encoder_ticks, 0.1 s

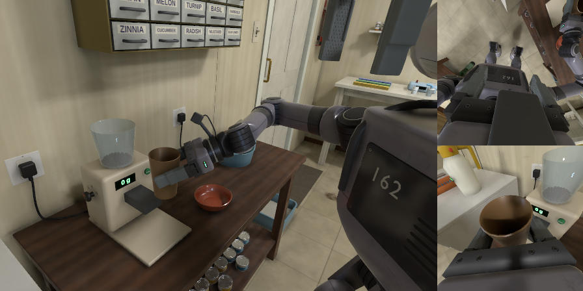R joints 64 71 -70 130 20 -59 -108, 519 -287 951, 92 4 -40, 5 -100 0, 71. L joints 162 -7 -113 56 -14 110 -119, 277 -33 1258, 0 0 -100, 0 -100 0, 94. Torso joints 293. Camera 490 253 1282, -18 -89 -43, -98 16 7
2774,2857,1256,3524,2274,1380,819,71,3897,1967,758,2686,1887,3297,697,94,293

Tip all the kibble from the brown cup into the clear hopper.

2841,2744,1279,3443,2303,1237,805,61,3897,1968,758,2686,1887,3297,697,94,293
